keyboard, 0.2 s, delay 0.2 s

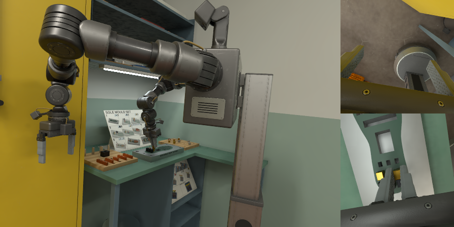R -77 330 1359, 20 94 28, 81 0 -59, 12. L -375 240 737, 0 100 0, 33 0 94, 110. Base. Camera 409, 1 9 100, 100 -8 0

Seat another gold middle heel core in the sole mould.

R> f5 x12
